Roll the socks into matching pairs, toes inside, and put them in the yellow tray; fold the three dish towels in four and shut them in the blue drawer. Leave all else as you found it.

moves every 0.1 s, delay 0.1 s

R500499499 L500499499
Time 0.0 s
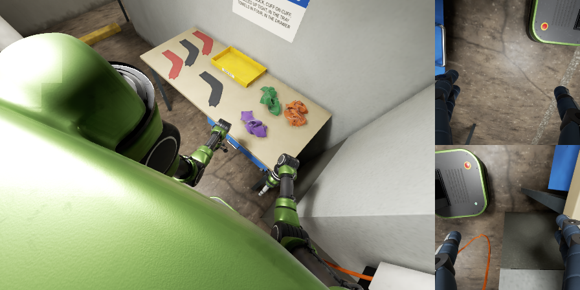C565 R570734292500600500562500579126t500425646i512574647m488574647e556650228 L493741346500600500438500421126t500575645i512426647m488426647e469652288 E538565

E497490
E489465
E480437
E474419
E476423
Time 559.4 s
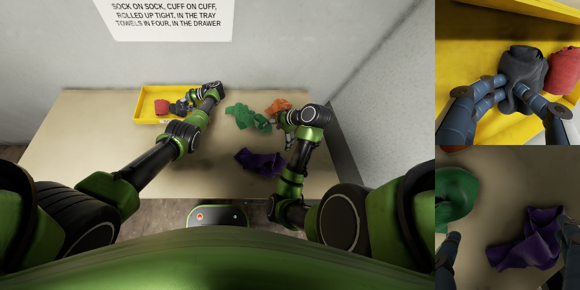C563 R564658339500600500561500421126t500425645i512574647m488574646e555653258 L451679399449585512415448501006t500515646i512491647m488493648e466616314 E500563

Lt500497499i500507499
Li500505499m500504499
Lt500488495i500509495m500510495
Lt500479491i500515492m500516492
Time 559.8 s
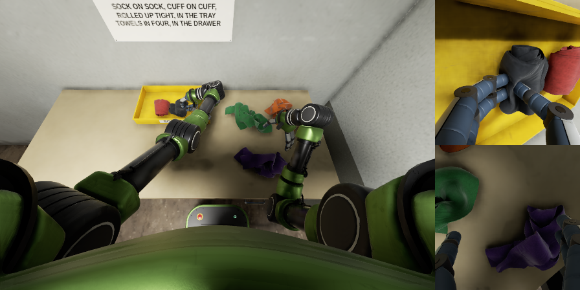C563 R564658339500600500561500421126t500425645i512574647m488574646e555653258 L450679399449585512415448501005t500517647i512494648m488495648e466616314 E500563

Lt500473486i500520489m500521488
Lm500520489
Lt500475487
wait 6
L500498498500500497500
L500496498500500494500
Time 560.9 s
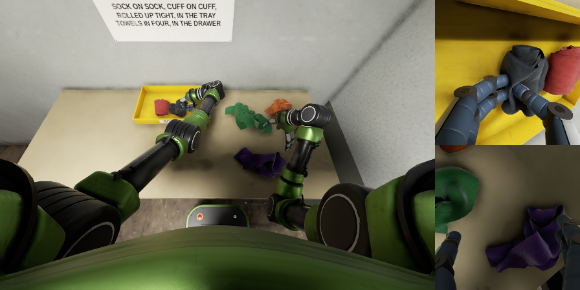C563 R564658339500600500561500421126t500425645i512574647m488574646e555653258 L450679399449585512414448501001t500514645i512495647m488496647e466616314 E500563

L501494498500501490500
L501492498499501487500
L502490499499501484500
L503490499499501482500t500476488
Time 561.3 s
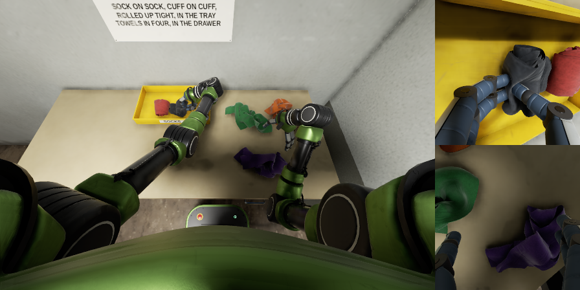C563 R564658339500600500561500421126t500425645i512574647m488574646e555653258 L451677399458590512410457502001t500514645i512495647m488496647e464620311 E500563

L504490499499501481500
L505490498499501481500
L507490498499501481500
L508491498499501481500
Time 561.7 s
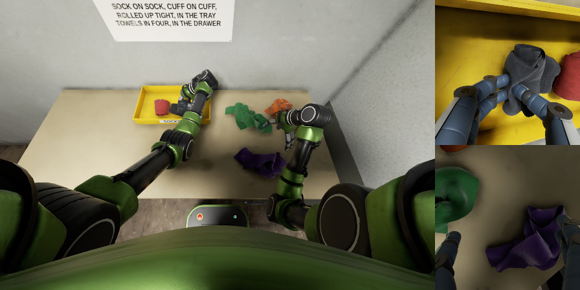C563 R567660345500600500561500421126t500425645i512574647m488574646e558655264 L456677405476597511403476503000t500513645i512495647m488496647e463626315 E500563

L510491498499500480500
L511491498499500480500
L510492498499500480500
L509493498499501481500
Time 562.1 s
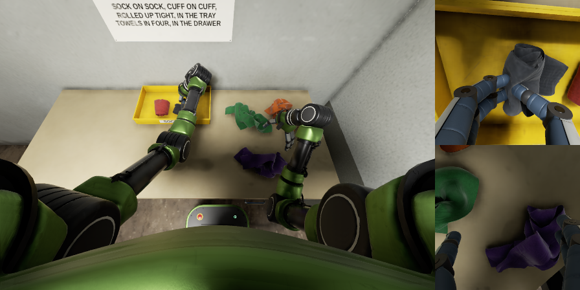C563 R567660345500600500561500421126t500425645i512574647m488574646e558655264 L459674405497599510400496503000t500513645i512495647m488496647e459627314 E500563

L506493499500501481500i500519490
L502493499500500481500
L499493499500500480500
L497493499500500480500
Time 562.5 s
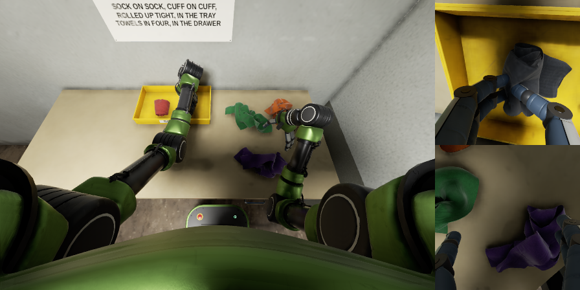C563 R567660345500600500561500421126t500425645i512574647m488574646e558655264 L462672404517598510401517504000t500513645i512495647m488496647e455629314 E500563

L496493499500500480500
L496494499500500480500
L495495499500500480500
L494497499500501480500
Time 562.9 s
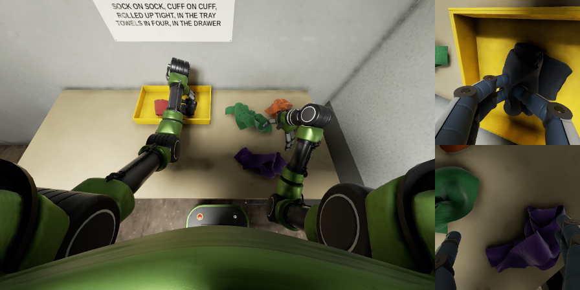C563 R567660345500600500561500421126t500425645i512574647m488574646e558655264 L462670404537592510407537504000t500512645i512495647m488496647e450630314 E500563

L490499499500501480500
L486501500500501481500
L482503500500501481500
L479504500501501481500
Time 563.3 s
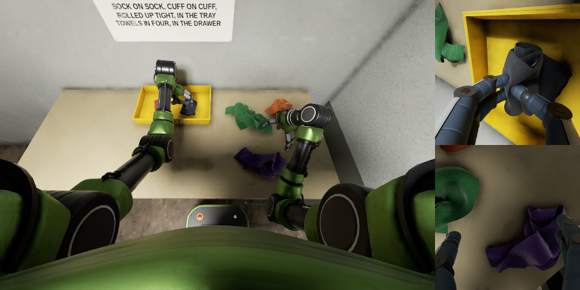C563 R567660345500600500561500421126t500425645i512574647m488574646e558655264 L459670405556583509417555504000t500512644i512495647m488496647e444630314 E500563

L478504500501501481500
L478505500501500482500
L480506500500501483500
L481507500500501485500
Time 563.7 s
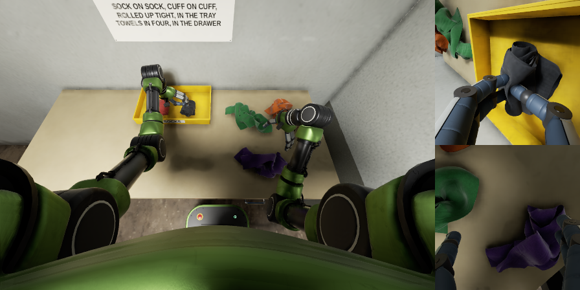C563 R567660345500600500561500421126t500425645i512574647m488574646e558655264 L453672405571570509430571505000t500512644i512494647m488496647e437630313 E500563

L482508501501501487500
L483508501501501488500
L486507500501501490500
L489506499500500492500
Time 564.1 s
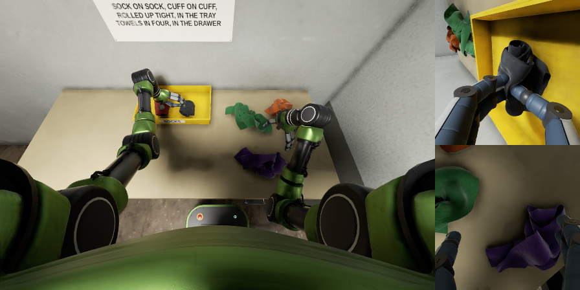C563 R567660345500600500561500421126t500425645i512574647m488574646e558655264 L448674405580559508441580506000t500511644i512494647m488496648e431628314 E500563

L493504499500500495500
hold
hold
hold
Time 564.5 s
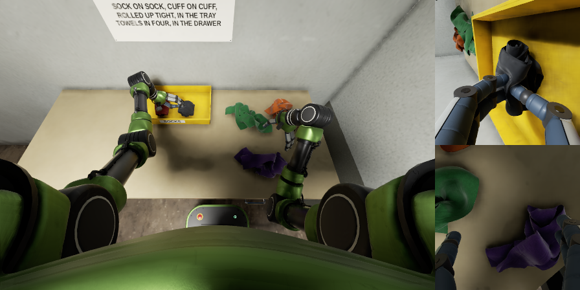C563 R567660345500600500561500421126t500425645i512574647m488574646e558655264 L446675405584554508445584507000t500511644i512494647m488496648e428627315 E500563

hold
hold
hold
L501499499
L502499499
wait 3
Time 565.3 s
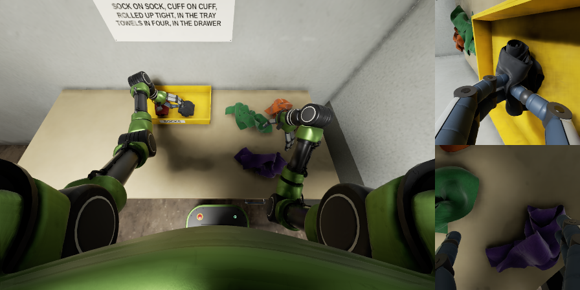C563 R567660345500600500561500421126t500425645i512574647m488574646e558655264 L446675406584554508445583507000t500511644i512494647m488496648e428627315 E500563

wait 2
L500499499500500507500t500480490i500518490m500519490
L501500499500500515500t500490495i500507495m500507495
L502500499500500521500t500506500i500490498m500489498
L502499499500499523500t500515501i500483499m500481499
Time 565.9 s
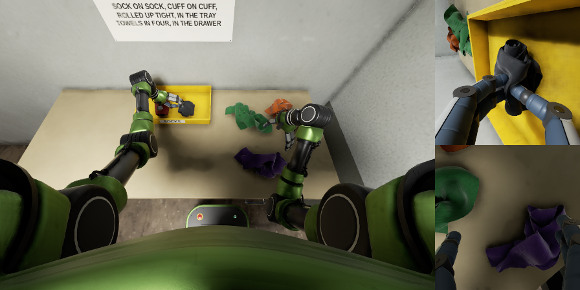C563 R567660345500600500561500421126t500425645i512574647m488574646e558655264 L446676406579561508439579507000t500511644i512493647m488495648e429627315 E500563

L502499499500499524500t500517502i500480500m500480499
L501499499500499524500m500484500
L501499499500499524500t500505500i500493500m500493500
L502499499500499524500t500501500i500499500
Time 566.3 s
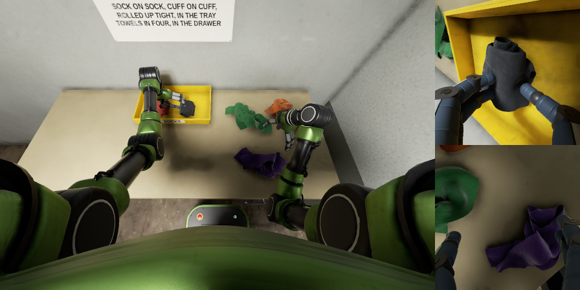C563 R567660345500600500561500421126t500425645i512574647m488574646e558655264 L446676406561579508421561506036t500527645i512474647m488475646e435629314 E500563

L502499499500499523500t500499500
L501499499500499522500
L501499499500500521500
L501499499500500520500
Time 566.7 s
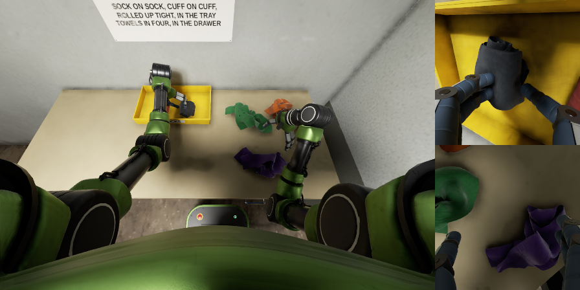C563 R567660345500600500561500421126t500425645i512574647m488574646e558655264 L446676406540591509408540505036t500527645i512474646m488474646e441630314 E500563

L501499499501500520500
L501498499501500520500
L501499499501500520500
L501498499501500520500
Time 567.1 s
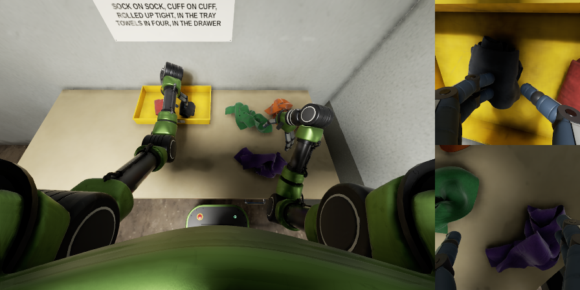C563 R567660345500600500561500421126t500425645i512574647m488574646e558655264 L445676406520598509402519505036t500527645i512474647m488474646e446630314 E500563

L501498499501500517500
L501498499501500514500
L500497499501500512500
L500497499500500511500
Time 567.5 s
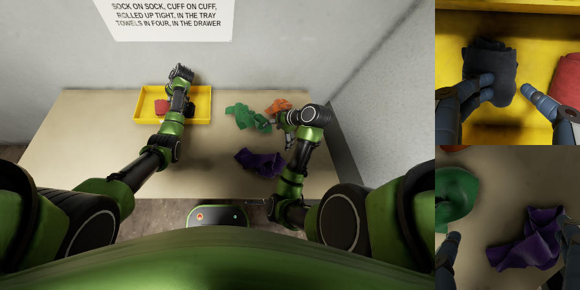C563 R567660345500600500561500421126t500425645i512574647m488574646e558655264 L445676406502599510400502505035t500527645i512474647m488474646e451630314 E500563

L499497499500501511500
L499497499500501510500i500501500
L500498499501501507500
hold
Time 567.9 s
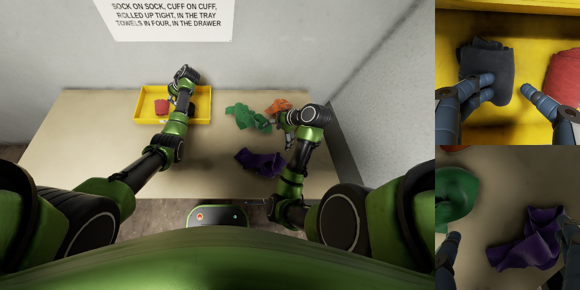C563 R567660345500600500561500421126t500425645i512574647m488574646e558655264 L445675406491599510401490506035t500527645i512474646m488474646e453629314 E500563

hold
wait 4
L498500499
hold
hold
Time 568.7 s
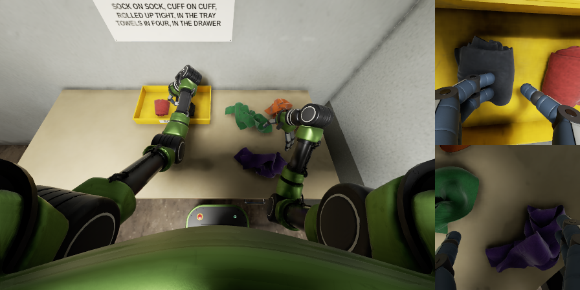C563 R567660345500600500561500421126t500425645i512574647m488574646e558655264 L445675406489599511401488506035t500527645i512474646m488474646e454629313 E500563

hold
hold
Lt500501500i500499500m500499500
L500495499500500497500t500510500i500489500m500491500
L500491499499501494500t500518500i500478500m500482500
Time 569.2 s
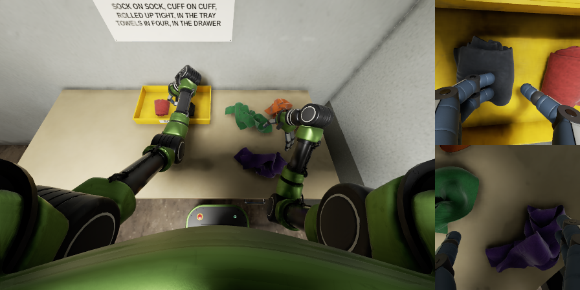C563 R567660345500600500561500421126t500425645i512574647m488574646e558655264 L445675406489599511401488506036t500527645i512474647m488474646e454630313 E500563

L500487499499501491500t500521500i500471499m500478500
L501486499499501490500i500483500
L501486499499501489500i500494500m500491500
L501486499500501490500
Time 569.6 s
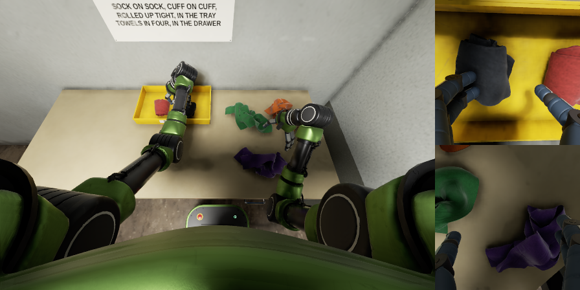C563 R567660345500600500561500421126t500425645i512574647m488574646e558655264 L445672406498599510400497507080t500548646i512449647m488453647e452629314 E500563

L501489499500501492500i500502500
L502493499500500494500t500501500
L503497498
L503498499500500498500
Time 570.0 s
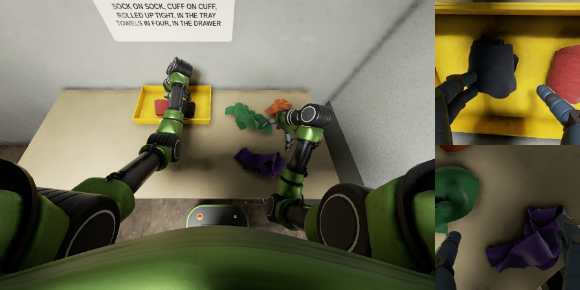C563 R567660345500600500561500421126t500425645i512574647m488574646e558655264 L446669406506599510400506508081t500550645i512451647m488451647e451629314 E500563

L503498499500500498500
L503499499
L503498499500500498500
hold
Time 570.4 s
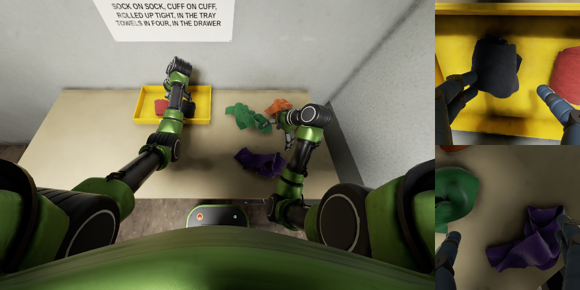C563 R567660345500600500561500421126t500425645i512574647m488574646e558655264 L447669406508599510401508508082t500550645i512451647m488451647e450629314 E500563

L503499499500501498500
L503499499
L503499499500500498500
L503499499500500498500
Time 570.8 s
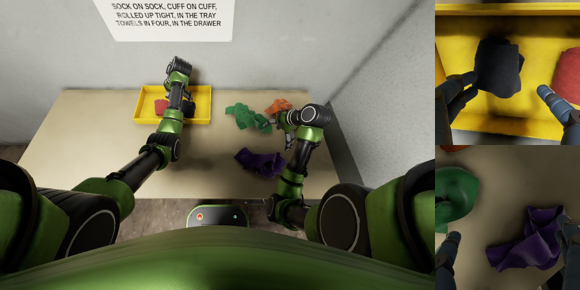C563 R567660345500600500561500421126t500425645i512574647m488574646e558655264 L448669406510599509401509508082t500550645i512451647m488451647e450629314 E500563

L503499499
L502499499500500498500
hold
hold
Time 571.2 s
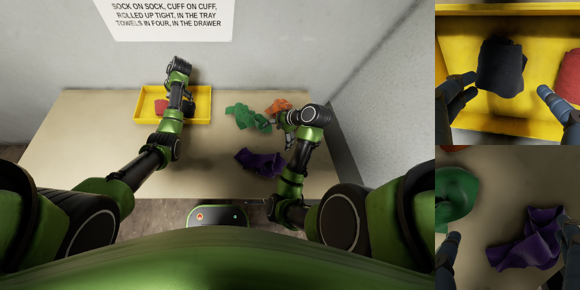C563 R567660345500600500561500421126t500425645i512574647m488574646e558655264 L449669406512599509401511508082t500550645i512451647m488451647e450629315 E500563

hold
L502500497500500501500t500504500i500496500m500496500
L504502496500500502500t500513500i500488500m500487500
L505503496i500488500
L505504497500500503500
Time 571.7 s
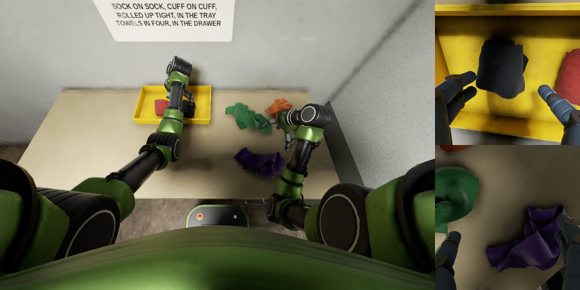C563 R567660345500600500561500421126t500425645i512574647m488574646e558655264 L449669405512599509401511508090t500554646i512447647m488447647e451629314 E500563

L505504498
L506504498500500503500
L506503499
L506503499501500503500
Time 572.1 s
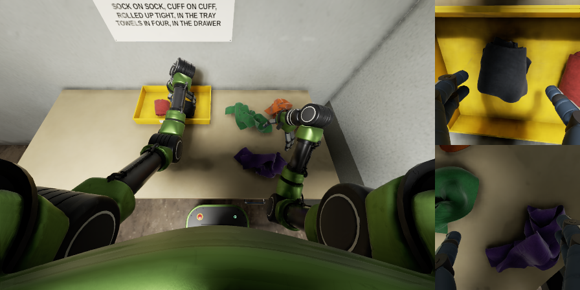C563 R567660345500600500561500421126t500425645i512574647m488574646e558655264 L451670405509599509401508508107t500563646i512439647m488439647e452629314 E500563

L505503499501500503500
L505504498500500503500
L505504498500499503500
L505503498
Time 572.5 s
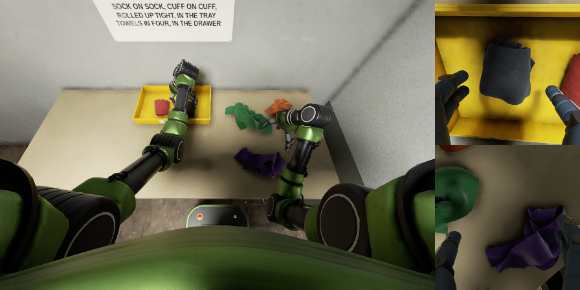C563 R567660345500600500561500421126t500425645i512574647m488574646e558655264 L453672405506599510400505508107t500563646i512439647m488439647e454629314 E500563

L504502499
L502501499500500501500
L501500499
hold
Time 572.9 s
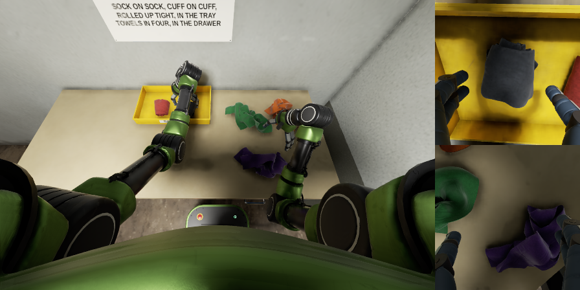C563 R567660345500600500561500421126t500425645i512574647m488574646e558655264 L454673405504599510400503507107t500563646i512439647m488439647e455629314 E500563

hold
hold
L500501499
L499503499
L499507499
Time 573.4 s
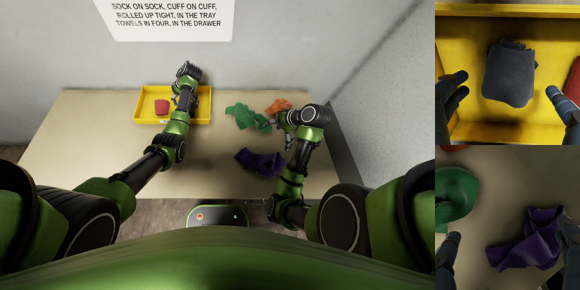C563 R567660345500600500561500421126t500425645i512574647m488574646e558655264 L454673405503599509400503507107t500563646i512439647m488439647e455629314 E500563

L499509499
L500511499
L500512499
L500513499
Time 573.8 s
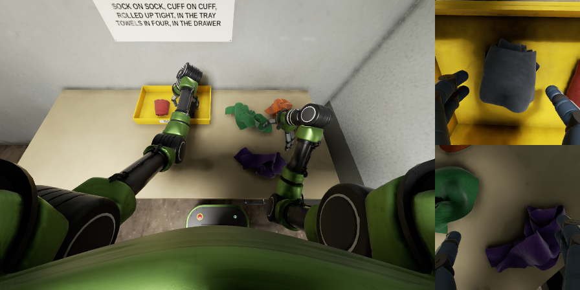C563 R567660345500600500561500421126t500425645i512574647m488574646e558655264 L454675405503600509400503507107t500563646i512439647m488439647e455629313 E500563

L500513498501500501500
L500510499
L500508498
L499505499500500500500
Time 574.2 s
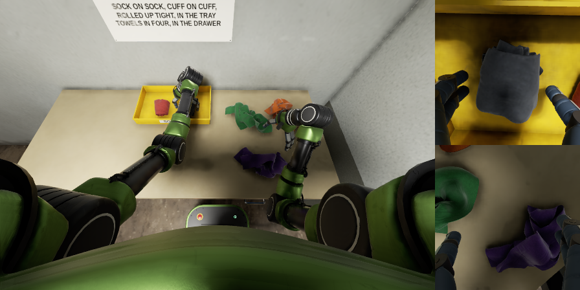C563 R567660345500600500561500421126t500425645i512574647m488574646e558655264 L454680405503599510400502507107t500563646i512439647m488439647e455630313 E500563

hold
hold
hold
hold
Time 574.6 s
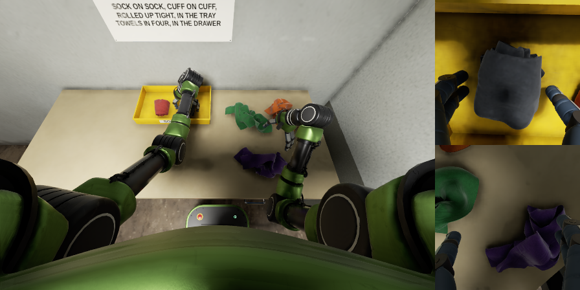C563 R567660345500600500561500421126t500425645i512574647m488574646e558655264 L454681405503599510400502507107t500563646i512439647m488439647e455630313 E500563

Lt500492500i500508500m500508500
Lt500488500i500512500m500512500
L500499499t500488500m500512500
Lt500488500i500511500m500512500
Lt500488500i500512500m500512500
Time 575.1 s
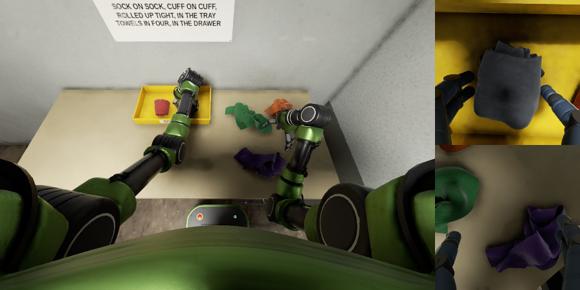C563 R567660345500600500561500421126t500425645i512574647m488574646e558655264 L454681405503599510400502507087t500553646i512449647m488449647e455630313 E500563

L500499499500500499500t500488500i500512500m500512500
Lt500488500i500512500m500512500
Lt500488500i500512500m500512500
Lt500488500i500512500m500512500
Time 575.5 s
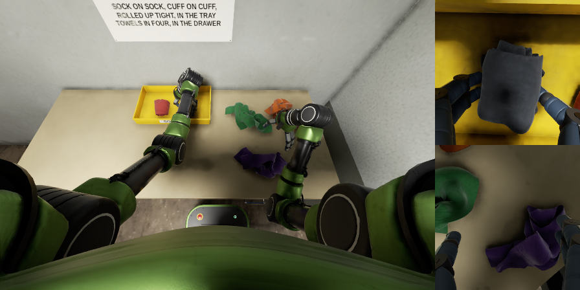C563 R567660345500600500561500421126t500425645i512574647m488574646e558655264 L454681405503599510400503507060t500539646i512461647m488462647e455630313 E500563

Lt500488500i500512500m500512500
L500500499t500488500i500513500m500512500
L500500499500500499500t500495499i500504499m500504499
Lt500486495i500511497m500511497
